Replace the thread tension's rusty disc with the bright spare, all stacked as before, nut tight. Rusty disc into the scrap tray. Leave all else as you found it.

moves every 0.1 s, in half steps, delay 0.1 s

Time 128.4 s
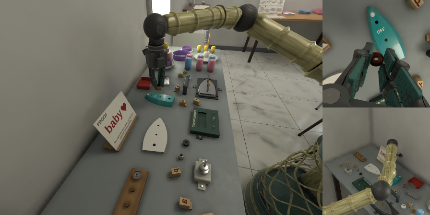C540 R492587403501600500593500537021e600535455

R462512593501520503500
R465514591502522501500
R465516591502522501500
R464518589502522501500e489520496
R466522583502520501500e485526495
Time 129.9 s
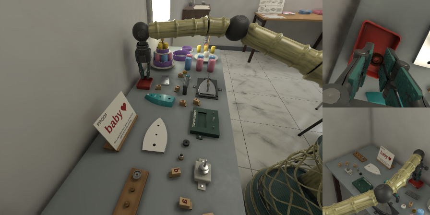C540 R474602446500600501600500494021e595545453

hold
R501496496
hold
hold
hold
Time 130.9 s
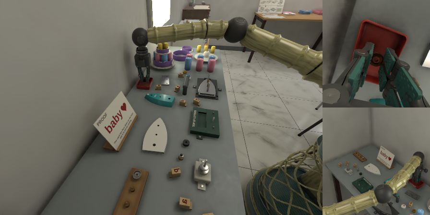C540 R473610445500600500599500485021e593547453

R503522499
R501510498
R501502498
hold
hold
hold
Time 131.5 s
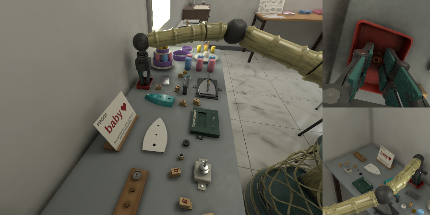C540 R473613445500600500599500484021e593548453

hold
R501498498500500500510
hold
hold
hold
R500484500e502500501
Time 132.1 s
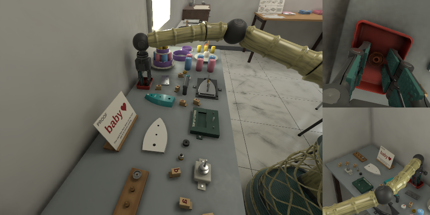C540 R473613445500600500599500484031e593548453

R500458500e503492499
R505436485500496500511e506476496
R511428457500488500500e508468495
R515434429500482500500e510468495
R520452409500480500500e506472496
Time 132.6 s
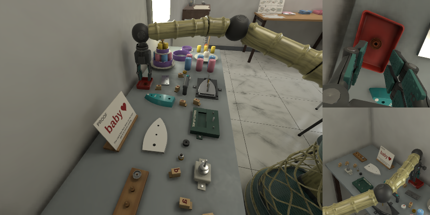C540 R475600440500600500600500490042e594544453

R519468401500480500500e503474491
R517478395500480500500e497480486
R515484393500480500500e490486481
R513488392500480500500
R513490394498480499500
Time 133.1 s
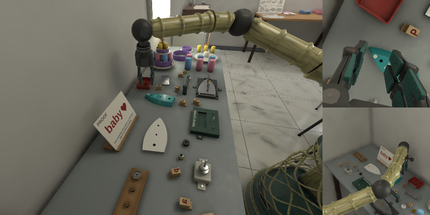C540 R479593412499600501600501509042e594538450

R512490391498480499500
R509492393500480500500e478488462
R508494390500480500500e474494459
R506496394499480497500e475494457
R506496394498480499500e473492452
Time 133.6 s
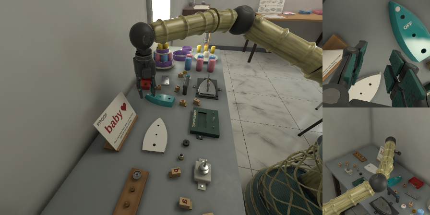C540 R482592383500600501596500528042e590534440

R505500393500480500500e474492448
R505500393500480500500e473494446
R503500391500480500500e472494441
R501502392500482500500e472498437
R499504391498480499500e471500432
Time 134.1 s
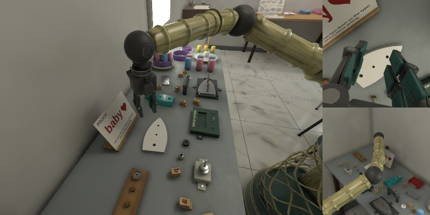C540 R483592354500600501589500545042e582532425

R498506393498480499500e472502430
R496506392499480502500e473504428
R494508394499480502500e474506425
R494512394500480500500e475510421
R492516397500480500500e476514419
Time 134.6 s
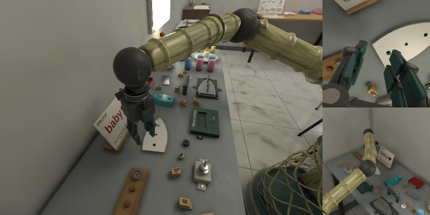C540 R482593325500600500579500561042e574532405

R490522403499480502500e477518422
R490524416499480502500e481522429
R491528435500480500500
R494532457500482500500
R497528478499486502500
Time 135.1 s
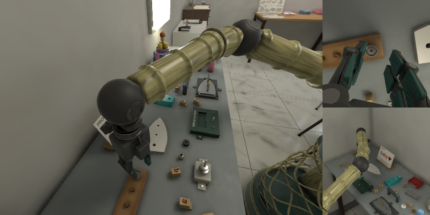C540 R480600303500600501566499575042e569538385

R499514491
hold
hold
hold
R496512505500500500491
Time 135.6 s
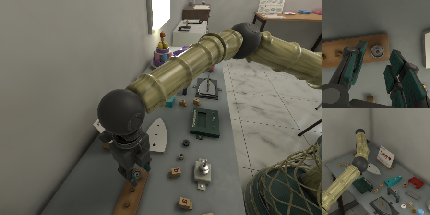C540 R480603301500600500563500578042e568539383

R494526506
R496530505
R499522502
hold
R501502498
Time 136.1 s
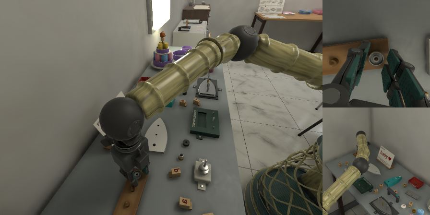C540 R479609302500600500563500578033e567542383

hold
hold
R500500500500500500467
hold
hold
hold
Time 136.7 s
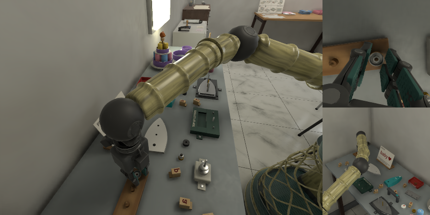C540 R479609302500600500563500578021e567542383

R501496498
R500482500
R504462499500498500500e503490503
R519444500500496500500
R535436502500492500500
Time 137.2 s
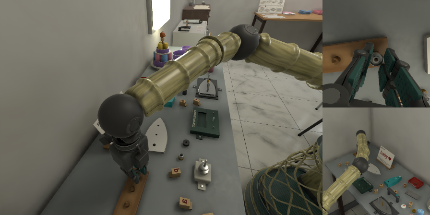C540 R479605302500600500562500578021e568540383

R561438503500490500500
R582450504501490498500e524458558
R592466505501490498500e524468564
R593476506499490497500e524470562
R598486506499490497500e526474558
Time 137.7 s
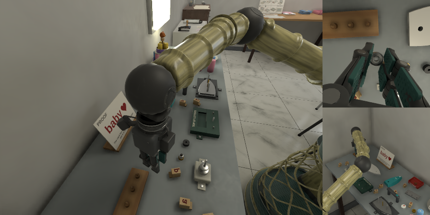C540 R496591303499600500555500583021e573529395

R598488506499490497500e523478553
R592496505501490498500e522484546
R583500505501490498500e518486538
R571506502501490498500e514492531
R559508502499492497500e510496525
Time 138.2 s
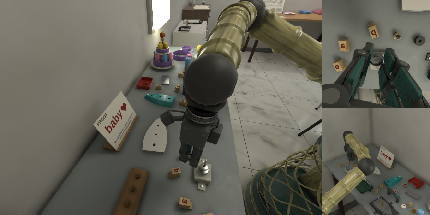C540 R522589305498600500546501589021e581523411

R544514501499490497500e504504518
R530512500501490498500
R515510501
R504504499
hold
